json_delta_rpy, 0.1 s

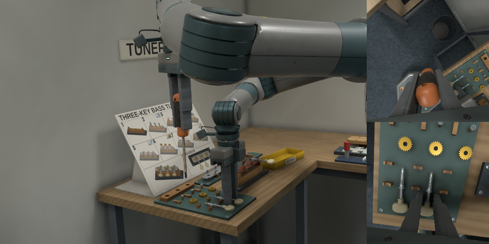R 491 99 21, 0 0 -100, -14 -99 1, 22. L 503 350 299, -1 -1 -100, 80 -59 0, 33. Base. Camera 67 1153 475, 47 -86 -19, -88 -46 -6

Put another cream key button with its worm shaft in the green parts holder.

{"right": {"position": {"x": -0.1, "y": -0.9, "z": 0.8}}, "left": {"grip": 0.18}}
